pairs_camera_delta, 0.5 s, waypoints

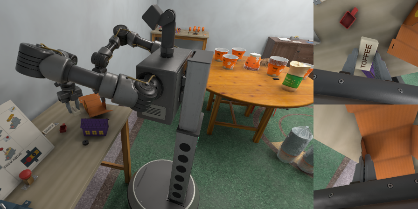R -366 -30 1231, -4 85 53, -82 27 -50, 0. L -458 27 991, -4 84 54, 67 -38 64, 33. Base. Camera 712, 4 -84 -54

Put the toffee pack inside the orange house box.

R: position x=+7 y=+16 z=-25 rotation rx=-0.6 ry=+22.0 rz=+13.8 grip=-1 | L: position x=+0 y=+0 z=+0 grip=-3 | base forward=+0 left=+0 turn_left=+0.0
